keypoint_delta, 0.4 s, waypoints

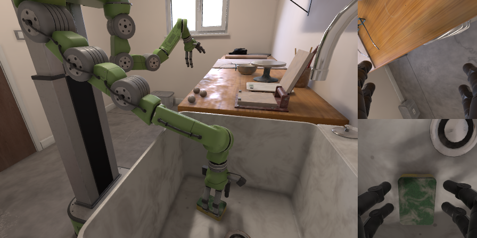R 119 538 467, 5 100 -3, -54 0 -84, 75, tips 18 -45 147, 18 46 147, -18 45 146, -18 -46 146. L 118 155 1362, 39 82 42, -63 57 -53, 126, tips 18 74 147, 18 -74 147, -18 -74 147, -18 74 147. Camera 1144, -1 42 91, 100 3 0

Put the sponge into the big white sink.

R500452500497500496502500504t500500500i500500500m500500500r500501500
